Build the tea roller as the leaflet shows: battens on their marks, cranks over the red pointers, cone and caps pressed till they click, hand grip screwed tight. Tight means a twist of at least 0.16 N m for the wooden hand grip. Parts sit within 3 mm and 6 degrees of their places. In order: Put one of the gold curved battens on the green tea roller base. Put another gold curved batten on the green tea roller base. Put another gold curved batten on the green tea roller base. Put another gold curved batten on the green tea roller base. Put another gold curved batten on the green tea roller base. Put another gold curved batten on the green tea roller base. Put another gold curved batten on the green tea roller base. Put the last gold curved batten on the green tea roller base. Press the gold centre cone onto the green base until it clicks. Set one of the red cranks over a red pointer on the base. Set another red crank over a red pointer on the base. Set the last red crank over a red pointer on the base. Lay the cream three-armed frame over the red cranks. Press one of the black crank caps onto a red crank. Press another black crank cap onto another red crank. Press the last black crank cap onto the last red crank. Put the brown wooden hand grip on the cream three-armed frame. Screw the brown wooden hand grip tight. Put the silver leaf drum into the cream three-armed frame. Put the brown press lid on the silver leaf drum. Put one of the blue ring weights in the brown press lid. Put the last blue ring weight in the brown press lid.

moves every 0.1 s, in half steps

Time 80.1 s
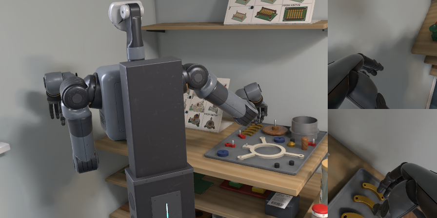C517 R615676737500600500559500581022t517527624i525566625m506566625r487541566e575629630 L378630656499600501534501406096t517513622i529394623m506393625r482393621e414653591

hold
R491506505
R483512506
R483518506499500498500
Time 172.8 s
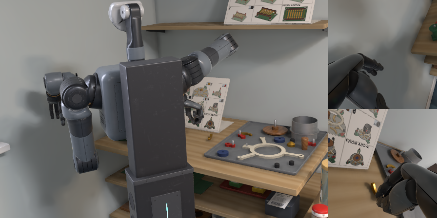C517 R526662712506600502598494520000t516543622i524553625m506552623r487542558e561564673 L378630656499600501534501406096t517513622i529394623m506393625r482393621e414654591

R399496491498516501500t501497501i500499500m500502501
R398496494500516500500t501506498i500495498m500498499r500500501
R398498494500516500500t502512496i499492497m500495497r500500497
R397500497500516500500t502514495i499492497m500493497
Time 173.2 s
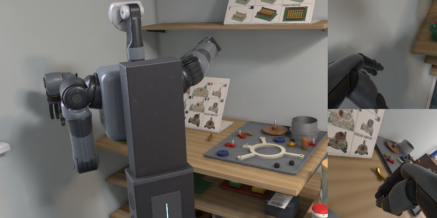C517 R503661710506600500600494507000t516542623i524552625m506551624r487540565e544568683 L378630656499600501534501406096t517513622i529394623m506393625r482393621e414654591

R399502500500516500500r500500497
R398502503500516500500r500500497
R398504503501516502500
R399506505501514502500r500500497
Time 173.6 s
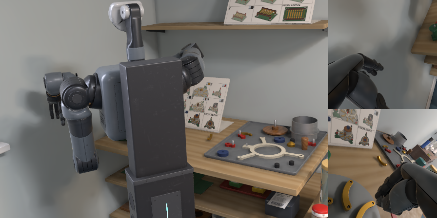C517 R480662710506600499600494494000t516543623i524552625m506550623r487540561e525575688 L378630656499600501534501406096t517513622i529394623m506393625r482393621e414654591

R402508505501512502500r500500497
R412512504503512501500
R426516504500510500500r500501498
R448518504
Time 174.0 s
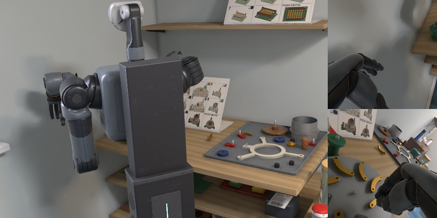C517 R461664711506600499599494485000t516543623i524552625m506550623r487540558e506582687 L378630656499600501534501406096t517513622i529394623m506393625r482393621e414654591

R470518502501502502500r500501499
R487512502r500501499
Rr500501499
Rr500501499
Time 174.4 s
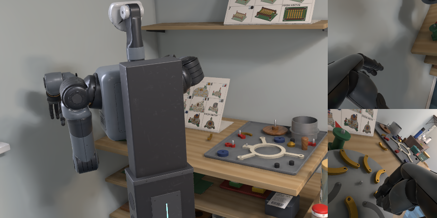C517 R456667711505600499599495484000t516543623i524552625m506550623r487542557e501585686 L378630656499600501534501406096t517513622i529394623m506393625r482393621e414654591

R500500500
Rr500501500
R499502498
R500504496497502504500
R497506490494504510500e513496503
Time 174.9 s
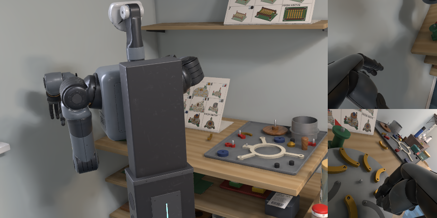C517 R456668710503600497598497483000t516543623i524552625m506550623r486543556e502585686 L378630656500600501534501406096t517513622i529394623m506393625r482393621e414654591

R493506486491506514500e515498503
R491508482489508517500e518498504
R488510477484510522500e525500505
R484508472482514527500e532502506
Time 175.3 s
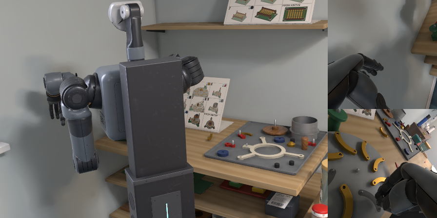C517 R453669706488599488597509476000t516543623i524552625m506550623r486543556e506585687 L378630656500600501534501406096t517513622i529394623m506393625r482393621e414654591

R477506469480516531500e534502505
R474500471477520534500e542500503
R469492471475526540500e549502504
R462484470474530542500i499490497e553504502
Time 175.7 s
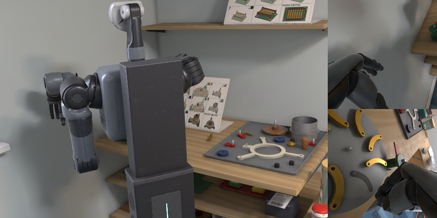C517 R446668699459588477586528457000t516543622i524552625m506551624r486543556e515585688 L378630656500600501534501406096t517513622i529394623m506393625r482393621e414654591

R460474478475534544500i499492497e555502501
R458462488475540547500e560500499
R462452499475548547500e567502495
R465440516474554545500e571502490
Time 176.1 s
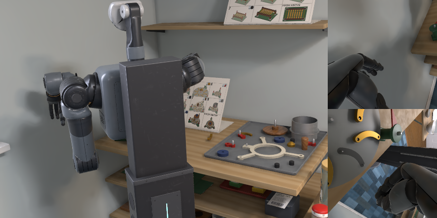C517 R436659697426564481555542428000t516543622i524552625m506551624r486543556e527585688 L378630656500600501534501406096t517513622i529394623m506393625r482393621e414653591

R472432532474558545500e571502489
R480428553474564542500e574496482
R496428572474570541500e573494480
R515430587474574536500e575492475
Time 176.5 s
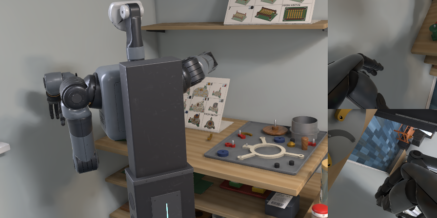C517 R432642711408538513500534406000t516543622i524552625m506551624r486543556e542584684 L378630656500600501534501406096t517513622i529394623m506393625r482393621e414653591

R536438601473580530500e577496470
R559450611470582524500e576492463
R580466612467584519500e572490461
R599480606468586512500e572484456
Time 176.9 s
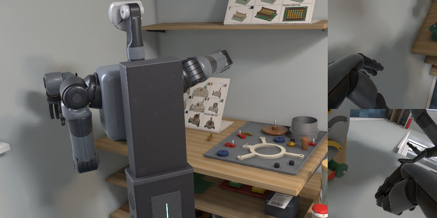C517 R447632737426532559441508420000t516543622i524552625m506551624r486543556e558582677 L378630656500600501534501406096t517513622i529394623m506393625r482393621e414653591

R616500591466584504500e567480450
R628516574466580495500e562478450
R632528551466576486500e551476451
R637534531465568480500
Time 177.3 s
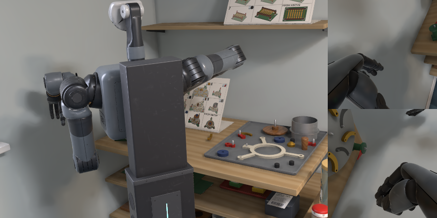C517 R477637752470554579406497466000t516543622i524552625m506551624r486543556e571576667 L378630656500600501534501406096t517513622i529394623m506393625r482393621e414653591

R642536510465558475500e543476449
R644526500467552474500e539474449
R641520486463544476500e530468453
R639508483463540481500e525464453
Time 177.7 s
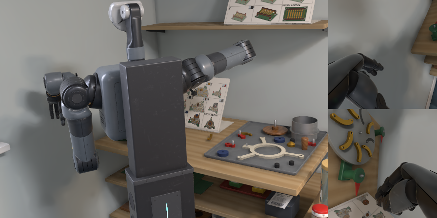C517 R509643750508575566400510502000t516543622i524552625m506551624r486543556e579570656 L378630656500600501534501406096t517513622i529394623m506393625r482393621e414654591

R630498474464536487500e520464456
R621490465466534490500e520466452
R607484459467530497500
R590478452467526501500
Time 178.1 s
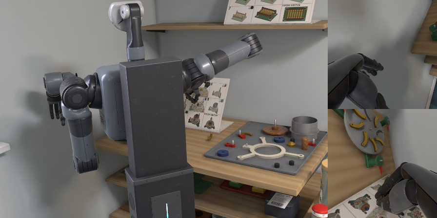C517 R535641741524588541404516522000t516543622i524552625m506551624r486543556e583562646 L378630656499600501534501406096t517513622i529394623m506393625r482393621e414654591

R571470450469522505500
R557466448472518507500
R543462449476514510500
R531460451478510514500
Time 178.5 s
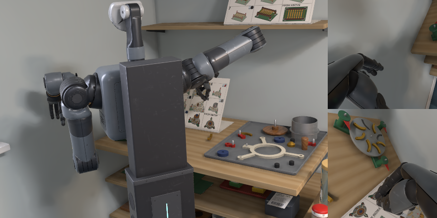C517 R546635729522596520406515530000t516543622i524552625m506551624r486543556e584555636 L378630656500600501534501406096t517513622i529394623m506393625r482393621e414654591

R519460454480508515500
R511460456482506514500e494472471
R504460460485504514500e492472475
R500462464487502514500e494478479
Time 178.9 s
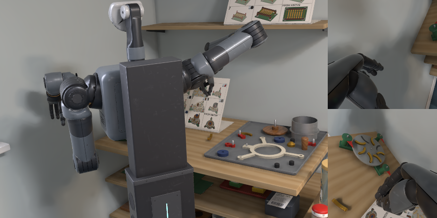C517 R548626719512599507406509532000t516543622i524552625m506551624r486543556e584549629 L378630656499600501534501406096t517513622i529394623m506393625r482393621e414654591

R496462471489500514500e495484482
R496466475491500514500e496486484
R496472479494500510500e495488487
R494476483495500507500e496490488
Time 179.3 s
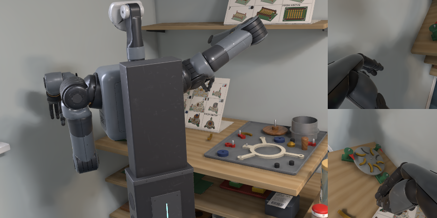C517 R547619713503600502405503532000t516543622i524552625m506551624r486543556e583545625 L378630656499600501534501406096t517513622i529394623m506393625r482393621e414653591

R494482488495500507500e498494492
R495488491
R498494496499500503500
hold
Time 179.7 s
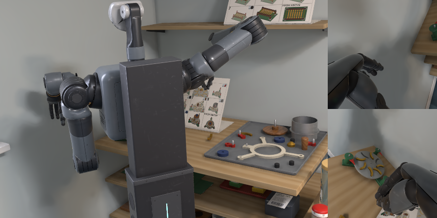C517 R546617711500600500405500532000t516543622i524552625m506551624r486543556e582544623 L378630656499600501534501406096t517513622i529394623m506393625r482393621e414653591

hold
R500514500
R499530503m500496498
R498548505501500502500t502502499i500501500m500503500r500499502
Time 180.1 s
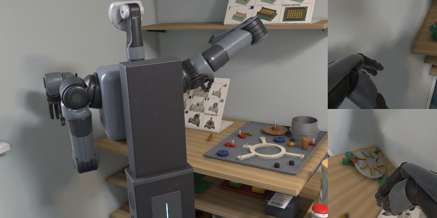C517 R546621712500600500405500531000t516543622i524552625m506551624r486543556e582545625 L378630656500600501534501406096t517513622i529394623m506393625r482393621e414653591

R499564507502500504500t501486501i501512501m500512500r500497506
R498582510502498504500t501475501i502522500m500525502r500499507
R497594511502498504500t500474501i502522500m500520501r500499508
R497600511502500504500i501515499m500515500
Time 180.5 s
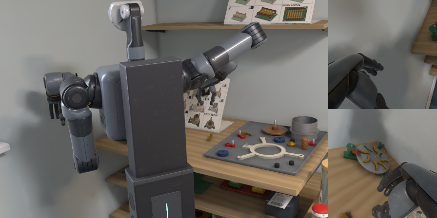C517 R545640714497600501405497530037t517520624i526573625m506573625r487541565e584551632 L378630656499600501534501406096t517513622i529394623m506393625r482393621e414653591

R497600511502500504500t500493500i501507499r500499503
R497600511
R497596511
R497586508
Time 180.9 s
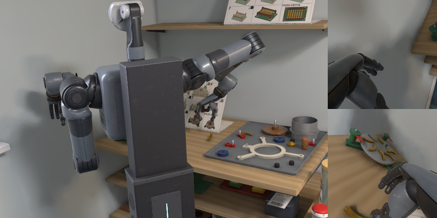C517 R544662717495600501405495530045t517516624i526577624m506577624r487540567e585561642 L378630656499600501534501406096t517513622i529394623m506393625r482393621e414653591

R497572508
R498554505
R499538503
R500520500
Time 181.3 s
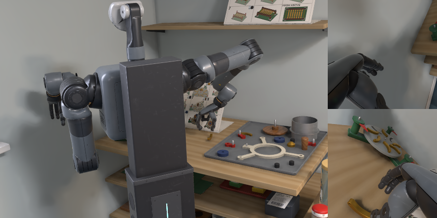C517 R544673718495600501405495530045t517516624i526577624m506577624r487540567e584569647 L378630656499600501534501406096t517513622i529394623m506393625r482393621e414653591

hold
hold
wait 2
R500504491501504502500
R503512483501508502500
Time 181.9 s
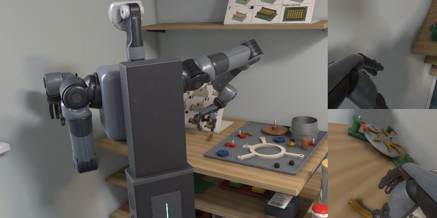C517 R544674717495600502405495531045t517516624i526577624m506577624r487540567e584569647 L378630656499600501534501406096t517513622i529394623m506393625r482393621e414653591

R504520478501510502500
R504524478500510500500
R503524487
R500524496
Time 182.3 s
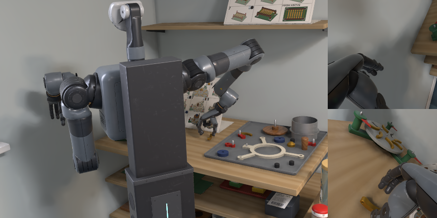C517 R545679713495600502407494537045t517516624i526577624m506577624r487540567e585569646 L378630656499600501534501406096t517513622i529394623m506393625r482393621e414653591

R500522500
R498516501
R495508503
R492500502
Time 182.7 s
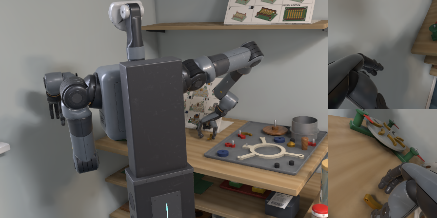C517 R544682713495600502407494537045t517516624i526577624m506577624r487540567e584572648 L378630656499600501534501406096t517513622i529394623m506393625r482393621e414653591

R490496503
R490494503
R490494503
R491492505
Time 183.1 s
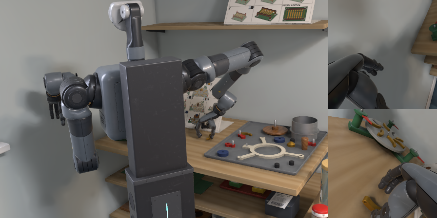C517 R542681714495600502407494537045t517516624i526577624m506577624r487540567e584571648 L378630656499600501534501406096t517513622i529394623m506393625r482393621e414653591

R493492504
R495490503
R498482501
R503476501t500504500i500498500m500498500
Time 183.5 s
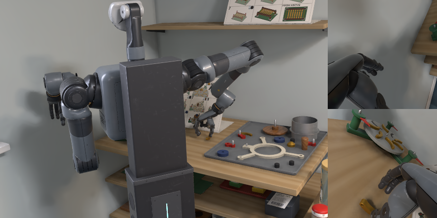C517 R541679715495600502407494537045t517516624i526577624m506577624r487540567e584570647 L378630656499600501534501406096t517513622i529394623m506393625r482393621e414653591

R518482504t500506500i499492500m500492500
R530490510t500506500i499489500m500490500
R522496509t500505500i500496500m500496500
R508500503t500504500i500496500m500496500
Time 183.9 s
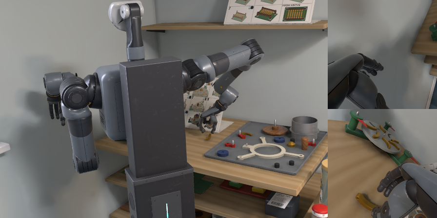C517 R545676716495600502407494537030t517522624i525569625m506569624r487540567e584569646 L378630656499600501534501406096t517513622i529394623m506393625r482393621e414653591

Rt500504500
Rt500501500i500499500m500500501
R500498500t500505499i500497500m500498500r500500499
R500488500500504500500t500502500i500499500m500499500r500500501
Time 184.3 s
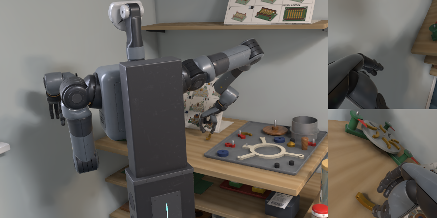C517 R545676716495600502407494537026t517525624i525567625m506568625r487540567e584569646 L378630656500600501534501406096t517513622i529394623m506393625r482393621e414653591

R502474499499510498500t500506499i500497500m500497499r500500499
R503464496499520498500t500500501i500501500m500499500r500500501
R502464495497528499500t500499500i500501500m500501500
R500478496497520499500m500501500
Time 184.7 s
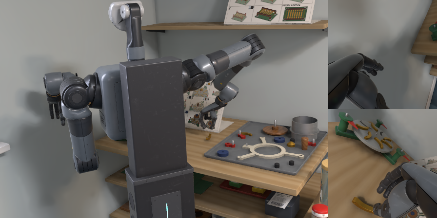C517 R546669715496600502414496550022t517528624i525566625m506566624r487540567e585562642 L378630656499600501534501406096t517513622i529394623m506393625r482393621e414653591

R499492498499508498500
hold
hold
hold
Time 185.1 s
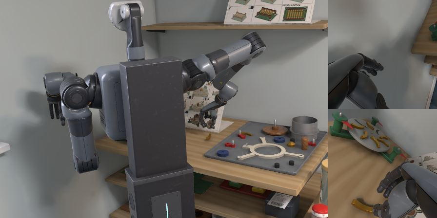C517 R546668715497600501415497553023t517527623i525567625m506567624r487540567e585561641 L378630656499600501534501406096t517513622i529394623m506393625r482393621e414653591

hold
hold
hold
hold
R498500501e503502501
